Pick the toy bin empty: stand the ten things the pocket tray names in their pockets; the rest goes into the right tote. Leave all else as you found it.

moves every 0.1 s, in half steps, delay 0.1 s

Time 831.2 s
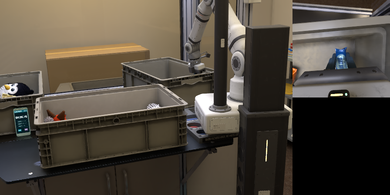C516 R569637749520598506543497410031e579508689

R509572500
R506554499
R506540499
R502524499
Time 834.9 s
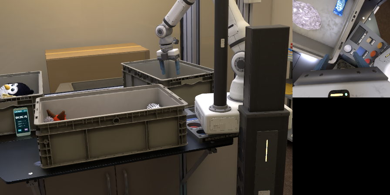C516 R522605697513599504584492446080e570487649

R417500412495474502500
R415500413495474504500
R415502413495474504500
R417500412495472504500
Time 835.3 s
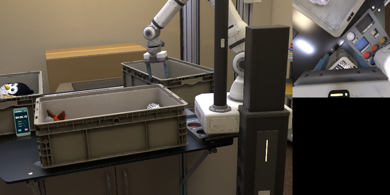C516 R505605679511599504593491463080e563488642

R417500412495472502500
R417500412495474504500
R415502413495474504500
R417500412497472503500
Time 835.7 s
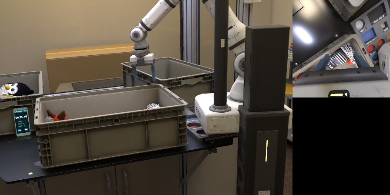C516 R488605660508600503598492482080e555490636

R416500410497472503500
R416500410497474503500
R417500412495474504500
R416500415495472504500
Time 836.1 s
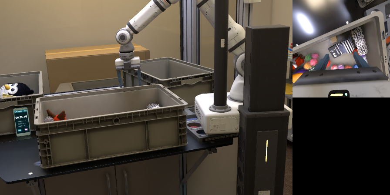C516 R472605642506600503600494501080e546495629

R417500412497472503500
R417500412497474503500
R417500412497474503500
R418506414498474505500
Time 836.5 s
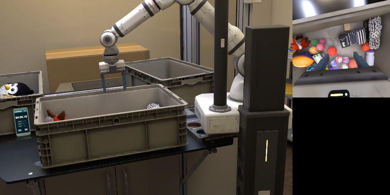C516 R455605624504600501598496521080e536503622

R419516416498474505500
R424532418499478503500
R428544423499482503500
R434558431499484503500
